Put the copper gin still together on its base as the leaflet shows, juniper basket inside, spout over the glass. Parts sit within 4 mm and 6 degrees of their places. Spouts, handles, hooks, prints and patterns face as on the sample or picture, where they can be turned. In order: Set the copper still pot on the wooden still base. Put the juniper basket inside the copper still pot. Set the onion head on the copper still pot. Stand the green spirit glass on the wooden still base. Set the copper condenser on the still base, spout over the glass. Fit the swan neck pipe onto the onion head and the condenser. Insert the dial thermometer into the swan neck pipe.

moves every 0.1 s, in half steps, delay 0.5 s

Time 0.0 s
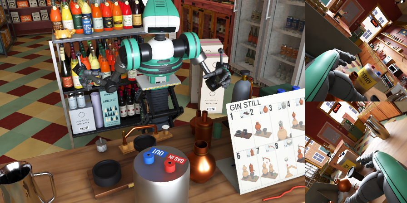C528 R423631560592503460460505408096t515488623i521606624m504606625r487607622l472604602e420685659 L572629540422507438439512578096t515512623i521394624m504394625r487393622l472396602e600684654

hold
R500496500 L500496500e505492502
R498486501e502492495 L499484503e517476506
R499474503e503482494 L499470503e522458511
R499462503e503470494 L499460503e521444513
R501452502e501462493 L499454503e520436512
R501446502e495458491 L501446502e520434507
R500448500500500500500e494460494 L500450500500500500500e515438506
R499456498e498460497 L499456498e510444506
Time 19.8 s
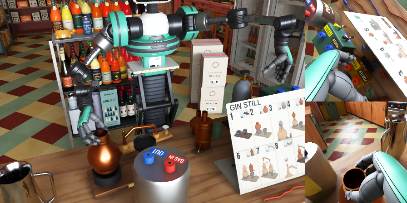C528 R446648452565568468456500410049t515513625i520574625m503581625r487572621l472571609e397626571 L626612504451586489419450470096t515512623i521394624m504394625r487393622l472396602e605566584

R500524500t500512499i500493499m500496500r500499500
R501514502t500499500i500501500m500501500r500501500l500501500
R501504502t501499500i500501500l500502500
Rt501499500i500502500m500502500r500502500l500503500
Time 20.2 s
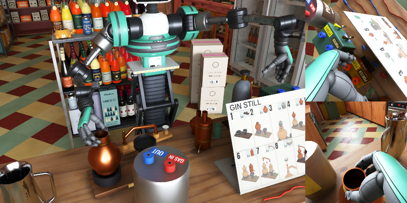C528 R446650452565569469456501410049t515513625i520574625m503581625r487572621l472571609e398626570 L626612504451586489419450470096t515512623i521394624m504394625r487393622l472396602e605566584

Rt500499500i500502500m500502500r500502500l500503500
Rt500495500i500506500m500505500r500508500l500507500
Rt500490499i500511500m500510500r500514500l500515500
Rt500487499i500513500m501513500r501516500l500517498
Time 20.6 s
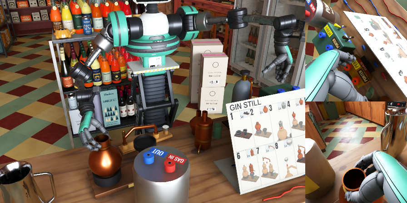C528 R446655452565569468456500410053t515511625i520576626m503582626r487573621l472572609e399628571 L626612504451586489419450470096t515512623i521394624m504394625r487393622l472396602e605566584

Rt500494500m501508500
Rt500499500m501501499
R498500501t500503500m500497499
Rm500496500
R499500498
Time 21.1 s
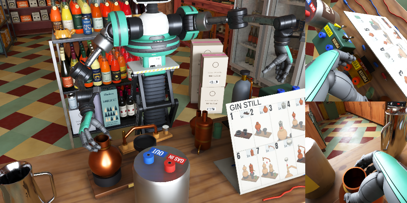C528 R446655452565569468456500410065t515506625i520583626m503588626r487581622l472582610e399628571 L626612504451586489419450470096t515512623i521394624m504394625r487393622l472396602e605566584

hold
hold
hold
R495492503
R489482509
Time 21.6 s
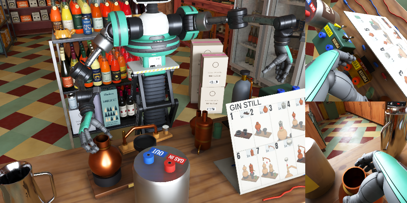C528 R446655452565569468456500410076t515501624i521592626m504593625r488592621l472593607e399628571 L626612504451586489419450470096t515512623i521394624m504394625r487393622l472396602e605566584

R478470514501500502500e472478511
R470466524500502504500t500504500i500499500m500497500r500497500l500491502
R466488549501508511500t500510500i500493500m500492500r500491500l500486502
R468518573502512515500t500513500i500490500m500488500r500488500l500484501
R471536583502516520500t500512500i501490500m500488500r500488500l500488500
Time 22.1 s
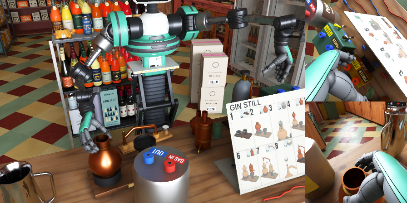C528 R446655452565569468456500410075t515502624i521592626m504592625r488592621l472593607e399628571 L626612504451586489419450470096t515512623i521394624m504394625r487393622l472396602e605566584

R475542583502516524500t500511500i501490500m500488500r500488500l500495500
R482544579503518526500t500510500i500489500m500493500r500494500l500497500
R487546576505518525500t500502500i500495500m500495500r500495500
R490548572505518525500t500502500i500494500m500496500r500497500
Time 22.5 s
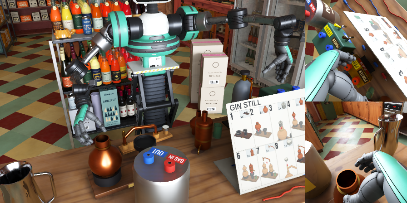C528 R439651460560573466452498412064t515508624i520587626m504586625r488586622l472582609e392625581 L626612504451586489419450470096t515512623i521394624m504394625r487393622l472396602e605566584

R493550573506518527500t500502499i500497499m500498499r500497500e523520558
R497552577507518526500t501517497i500489498m500495499e524516555
R498552579506516524500t500499500i500499500m500499500e527514556
R498552579506514519500t501510498i500494499m500496499e524510560
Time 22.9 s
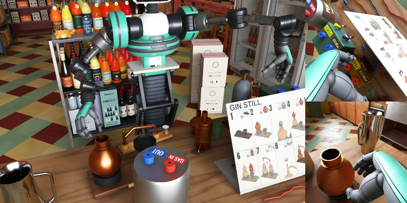C528 R434659475544581461444491418040t515520624i521576626m504574626r488574622l472574609e393629593 L626612504451586489419450470096t515512623i521394624m504394625r487393622l472396602e605566584

R498546574506512515500t499493502i500504501m500501501e521504557
R497534557503508510500e515498542
R497522536504506507500
R500512516t500498500m500501500
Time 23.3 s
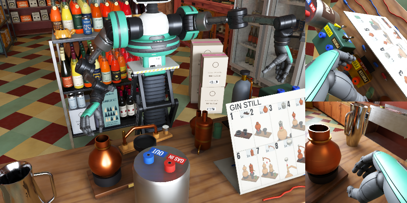C528 R431669491523589460435483426028t515526623i521568625m504570625r488571622l472573609e397633606 L626612504451586489419450470096t515512623i521394624m504394625r487393622l472396602e605566584

hold
R500502500500500500500
hold
hold
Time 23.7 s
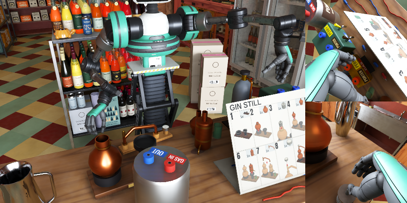C528 R429679507508592461431477431029t515525625i521569625m504569626r488570622l472573609e402634619 L626612504451586489419450470096t515512623i521394624m504394625r487393622l472396602e605566584

R499508498500502500500
R501518493500504500500t500503500i500497500m500497500r500497500l501497500
R501530490500506500500t500505500i500494500m500495500r500495500l501495500
R502540487499508498500m500495500r500495500l500495500
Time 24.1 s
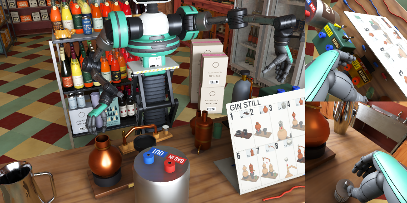C528 R429680508507592462431477432031t515524624i521570626m504570625r488570622l472573609e402634619 L626612504451586489419450470096t515512623i521394624m504394625r487393622l472396602e605566584

R501536490499508498500t500504500i500494500m500495500r500495500l500495500
R501524493500506500500t500504500i500494500m500495500r500495500l500495500
R501512497i500494500m500495500r500495500l500495500
Rt500499500i500494500m500494500r500495500l500495500
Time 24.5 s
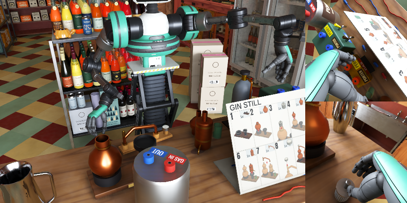C528 R429682508506592462430477433030t515525624i521569626m504569625r488570622l472572609e404636619 L626612504451586489419450470096t515512623i521394624m504394625r487393622l472396602e605566584

Ri500494500m500494500r500495500l500495500
Ri500493500m500494500r500495500l500495500
Ri500498499m500494499r500495500l500495500
Rt500502499i500497498m500499499r500493500l500493500
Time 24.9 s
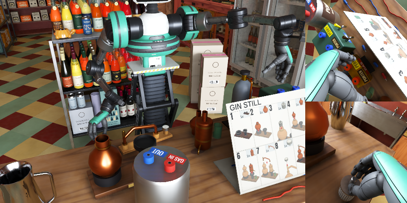C528 R429690505505592461426477437017t515530624i521561626m504562626r488563622l472565609e408639617 L626612504451586489419450470096t515512623i521394624m504394625r487393622l472396602e605566584

Rt500507499i499495498m500500499r500493500l500493500
R500500500t500509498i499495498m500500499
Ri499494498
R500498500t501508498
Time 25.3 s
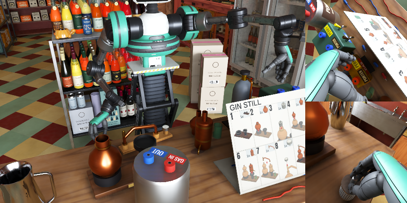C528 R429690505504592461426477437011t515530624i521555627m504555626r488557622l472559609e409640616 L626612504451586489419450470096t515512623i521394624m504394625r487393622l472396602e605566584

R500492500t501509498i500493498m500499500
R499484498t501508498i500494498
R499478498t500506498i500496498m500498499e492494498
R500476500t500505499m500497498e490494499
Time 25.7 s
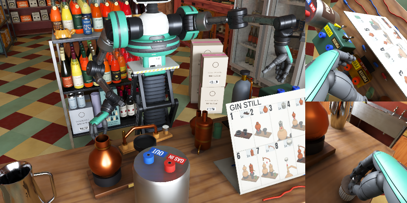C528 R429690505504592462426477437008t515531624i521554626m504554625r487551622l472551609e409640617 L626612504451586489419450470096t515512623i521394624m504394625r487393622l472396602e605566584

R501484502i499498499e496498500
Rt500506498i499497499e498500501
R500498500t500508498m501497499
Rt500509497i500495498m501496498
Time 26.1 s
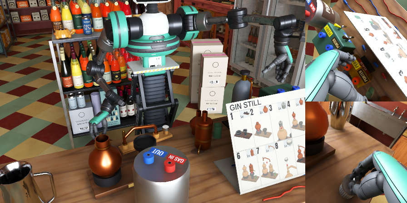C528 R429689505504592462426477437006t515533624i521552625m504555626r488549622l472550609e408639617 L626612504451586489419450470096t515512623i521394624m504394625r487393622l472396602e605566584

hold
Rt501508498
R501492497m500495498
R502480495i499496499
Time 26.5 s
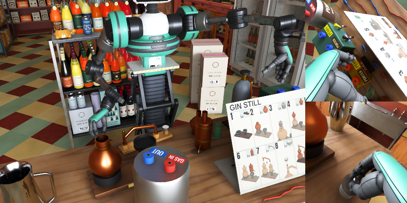C528 R429686505504592462426477437006t515532624i521552625m504555625r488549622l472550609e407639616 L626612504451586489419450470096t515512623i521394624m504394625r487393622l472396602e605566584

R505460484
R507436467503498501500
R510416456504496500500e488504442
R513408454504494500500e487502432
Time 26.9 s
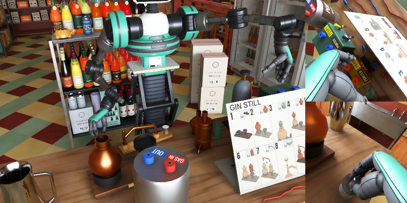C528 R429686505504592462426477437005t515533624i521551625m504555625r488549622l472550609e407639616 L626612504451586489419450470096t515512623i521394624m504394625r487393622l472396602e605566584

R513404454504494500500e495502425
R514402455505496502500e502504418
R516402454505496502500e507500411
R519406448504496500500e513494404
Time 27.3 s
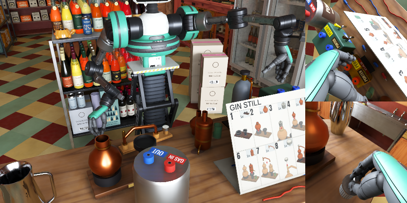C528 R430678502505592462426478436005t515533624i521552625m504554625r488549622l472550609e407640612 L626612504451586489419450470096t515512623i521394624m504394625r487393622l472396602e605566584

R521412440504496500500
R524420432504494500500
R526434424504494500500
R527446414504496500500
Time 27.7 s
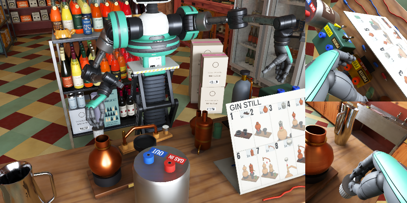C528 R433657492506594466429480433005t515533624i521552625m504554625r488549622l472550609e406640597 L626612504451586489419450470096t515512623i521394624m504394625r487393622l472396602e605566584

R529460408504496500500
R529472408503494501500t499508497i500497498m501495497
R525486422503494501500
R517496445e523476460
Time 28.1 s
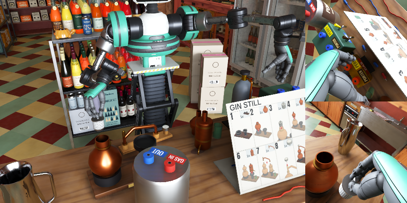C528 R438639479507595470431482429005t515533624i521552625m504554625r488549622l472550609e410638575 L626612504451586489419450470096t515512623i521394624m504394625r487393622l472396602e605566584

R507502468500498500500
hold
R500498500
hold
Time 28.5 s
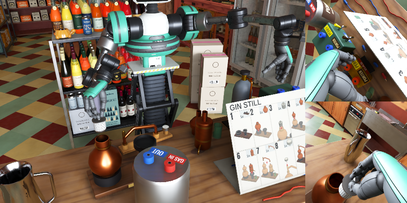C528 R444630460507596474434485426005t515533624i521552625m504554625r488549622l472550609e420631555 L626612504451586489419450470096t515512623i521394624m504394625r487393622l472396602e605566584

hold
R502506499503502501500
R503516498505502504500
R503526498505502504500
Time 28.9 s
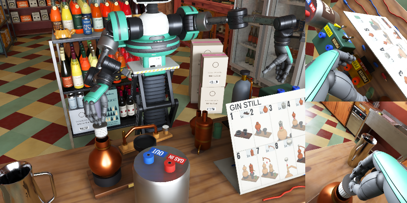C528 R446630452507597476435487425006t515533623i521552624m505555625r488549622l472550609e423628550 L626612504451586489419450470096t515512623i521394624m504394625r487393622l472396602e605566584

R502532499
R500536500503500501500t500508498i500498500m500494497
R498538501
R498538501
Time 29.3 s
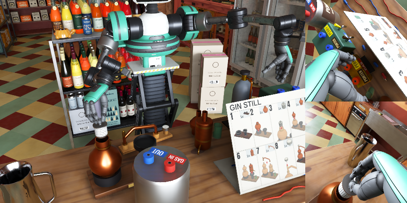C528 R446631452507597476435487425005t515533623i521552624m505555625r488549622l472550609e423628550 L626612504451586489419450470096t515512623i521394624m504394625r487393622l472396602e605566584

R498536501t500506499m500495498
R501526502t500502499i500499499m500498499
R501516502t500499500i500501500m500501500r500501500l500501500
R500506500i500502500m500502500r500502500l500502500
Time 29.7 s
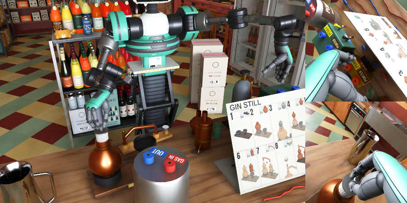C528 R447638452505598479435487425006t515533623i521552625m505555625r488549622l472550609e424629550 L626612504451586489419450470096t515512623i521394624m504394625r487393622l472396602e605566584

Rt500498500i500503500m500502500r500503500l500503500
Rt500498500i500503500m500503500r500503500l500503500
Rt500494500i500507500m500507500r500507500l500506500
Rt500494500i500512500m500510500r500510500l500513500
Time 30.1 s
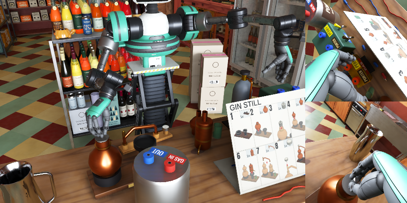C528 R446645452505598480435488425006t515532624i521552625m504555625r488549622l472550609e424631553 L626612504451586489419450470096t515512623i521394624m504394625r487393622l472396602e605566584

R501500502t500497500r500514500l500513500
Rr500510500
Rr500507500l500506500
R498494501
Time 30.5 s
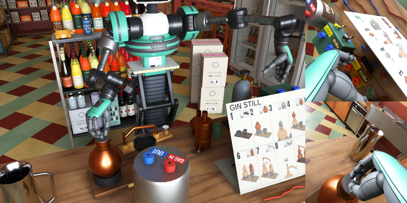C528 R446646452505598479435488425011t515530624i521555625m504557625r488551622l472553609e424632553 L626612504451586489419450470096t515512623i521394624m504394625r487393622l472396602e605566584

R499484503
R507474508
R521466518499500498500
R544474533498498497500
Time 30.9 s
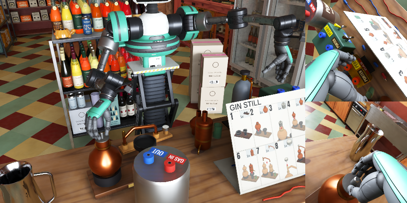C528 R446646452505598479435488425026t515525624i521566625m504567625r488566622l472567609e424632553 L626612504451586489419450470096t515512623i521394624m504394625r487393622l472396602e605566584

R569494549497498495500e512516514
R564506544498498497500e497506511
R533504523499498498500e469482494
Re448460481
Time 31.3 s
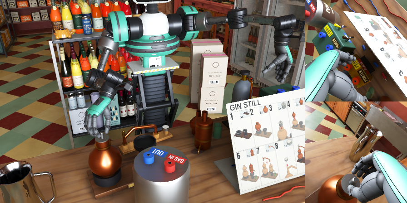C528 R447643453505598479435488425026t515526624i521566625m504567625r488568622l472570609e424631553 L626612504451586489419450470096t515512623i521394624m504394625r487393622l472396602e605566584

Re443450477
Re449446478
Re454444480
Re460444481
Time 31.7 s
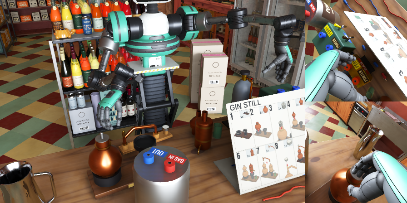C528 R460641462508597477435488425026t515526624i521567625m504567625r488568622l472570609e423632554 L626612504451586489419450470096t515512623i521394624m504394625r487393622l472396602e605565584

Re465444483
Re470444483
Re475444484
Re479448487
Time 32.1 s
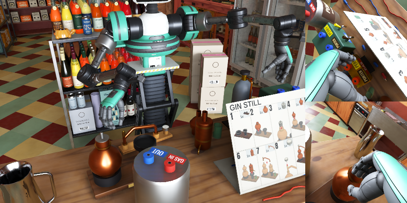C528 R460641462508597477435488425026t515526624i521567625m504567625r488568622l472570609e414624550 L626612504451586489419450470096t515512623i521394624m504394625r487393622l472396602e605566584

Re483446486
Re487452489
Re490452490
Re492454491
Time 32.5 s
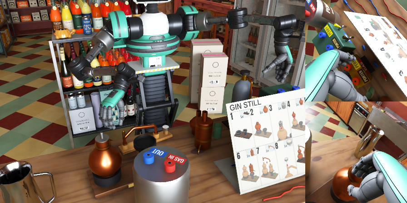C528 R460641462508597477435488425026t515526624i521567625m504567625r488568622l472570609e406609545 L626612504451586489419450470096t515512623i521394624m504394625r487393622l472396602e605566584

R509502509t500495500i500506500m500505500r500505500l500505500e495460491
R539510533500498496500t500490500i500512500m500511500r500511500l500510500e504480491
R567520559499496494500t500485500i500516500m500516500r500515500l500515500
R577526572498494492500t500483500i500517500m500517500r500517500l500516499
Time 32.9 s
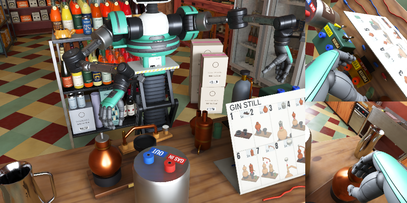C528 R459641462508597477435488425026t515526624i521567625m504567625r488568622l472570609e403600543 L626612504451586489419450470096t515512623i521394624m504394625r487393622l472396602e605566584

R574528575499494494500t500482500i500517500m500517500r500517500l500516497
R572530575499496494500t500482500i500517500m500517500r500517500l500514495
R569532574499496494500t500482499i500516499m500517500r500517500l500513494
R567534575502494495500m500512500e534528490
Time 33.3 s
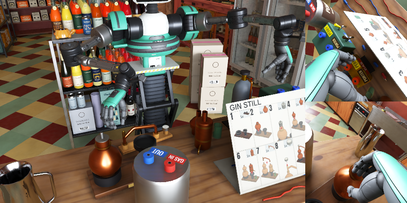C528 R463642465510597477435489424036t515521624i521572625m504572625r488573622l472575609e403593541 L626612504451586489419450470096t515512623i521394624m504394625r487393622l472396602e605566584

R565534576502494495500i500505499e538528490
R565534576502496495500e543530490
R565538578503496496500e550534491
R566536577503494498500e555536492
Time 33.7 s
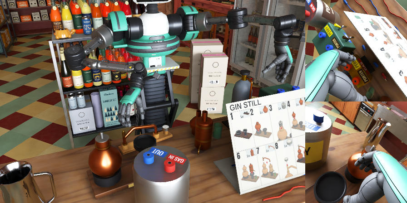C528 R479648481515596476438490422080t515499624i521595625m504594625r488595622l472596607e407598540 L626612504451586489419450470096t515512623i521394624m504394625r487393622l472396602e605566584

R567536575503494498500e562538495
R568536572504496500500e567538497
R570534571504496500500e572538501
R573534569505496502500e576538505
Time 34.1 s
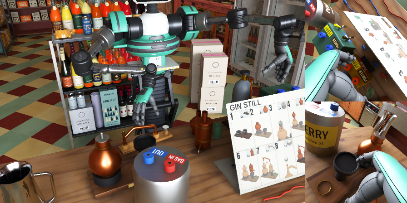C528 R495657499520595477440493420096t515487623i521605624m504606625r488606622l472604602e418606537 L626612504451586489419450470096t515512623i521394624m504394625r487393622l472396602e605566584

R577532567505496502500e584536510
R579530563505496502500e588532515
R583528559506496503500e591526520
R590524550507496505500e597520526
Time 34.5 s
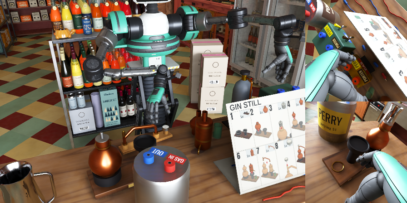C528 R508664513521596480443495418096t515487623i521605624m504606625r488606622l472604602e428613537 L626612504451586489419450470096t515512623i521394624m504394625r487393622l472396602e605566584

R593520544506498506500e599512529
R595514534505498504500e598504532
R587510525505498504500
R564504512
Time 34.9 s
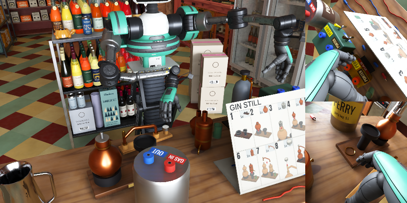C528 R524671528520597484445498416096t515487623i521605624m504606625r488606622l472604602e446620539 L626612504451586489419450470096t515512623i521394624m504394625r487393622l472396602e605566584

R538502506503500501500
R516500500
hold
hold
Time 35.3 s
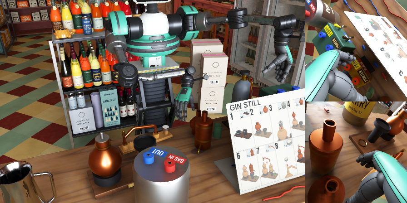C528 R544676538516598489447499415096t515487623i521605624m504606625r488606622l472604602e468623545 L626612504451586489419450470096t515512623i521394624m504394625r487393622l472396602e605566584

hold
R500508500
R502520499
R503532498
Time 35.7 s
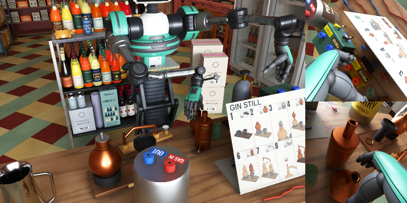C528 R554677540515599491447500415096t515487623i521605624m504606625r488606622l472604602e477623550 L626612504451586489419450470096t515512623i521394624m504394625r487393622l472396602e605566584

R505542497
R505546497
R505544497t500503501i500493501m500497500r500498500l500498501
R503534496t500505502i500490502m500495500r500496500l500497502
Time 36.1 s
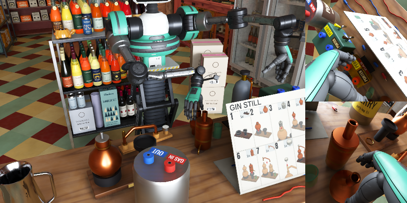C528 R553677539515598491447500415096t515487623i521605624m504606625r488606622l472604602e477623550 L626612504451586489419450470096t515512623i521394624m504394625r487393622l472396602e605566584

R502524499i500492501
R500512500t500505501i500494500m500495500r500496499
Rt500501500i500496500m500495500r500496499l500497502
Ri500501500m500495500r500496500
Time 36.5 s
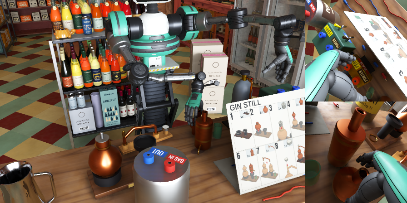C528 R555686539515598491447500415096t515487623i521605624m504606625r488606622l472604602e478625553 L626612504451586489419450470096t515512623i521394624m504394625r487393622l472396602e605566584

Rm500495500r500494500l501497502
Rm500495500r500494500
Rm500495500r500495500l500497501
Rt500511502i499495501m500498500r500496500l500495502
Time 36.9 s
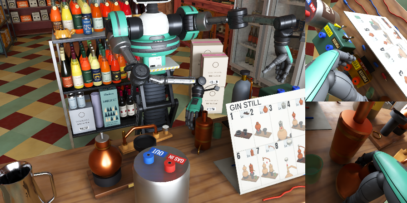C528 R555692538515598491447500415091t515492624i521595625m504601625r488602622l472601604e479626555 L626612504451586489419450470096t515512623i521394624m504394625r487393622l472396602e605566584

Rt501531502i499486501m500494500
Rt502548498i499477500m500489499
R500498500t502549497i499475500m500486499r500493500
R500490500t501548496i499474500m501484499r500492500
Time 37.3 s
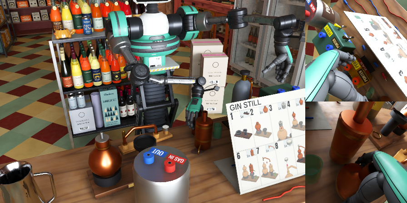C528 R555692538515598491447500415089t515492624i521596625m504595625r488594621l473596607e479626555 L626612504451586489419450470096t515512623i521394624m504394625r487393622l472396602e605566584

R500482500m501483499
R500478500i499473499r501492500
R500478500
R500484500
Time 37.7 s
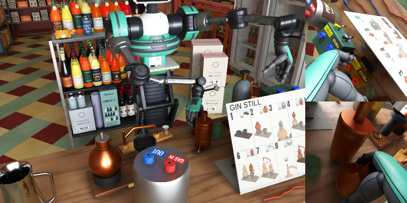C528 R555691538515598491447500415082t516498625i521594626m503596625r487592621l473590609e479626555 L626612504451586489419450470096t515512623i521394624m504394625r487393622l472396602e605566584

hold
R498498501498500501500
Rt499547495i499474499
R498498501
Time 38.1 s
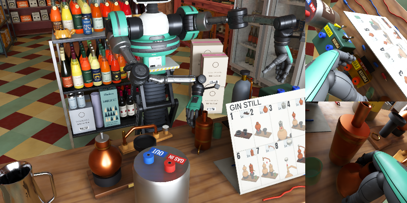C528 R555688538515598491447500415082t516498625i521594626m504595625r487591621l473590609e479626554 L626612504451586489419450470096t515512623i521394624m504394625r487393622l472396602e605566584

R492492498500498500500
R478484494500496500500
R451474482500496500500
R426468470502494499500
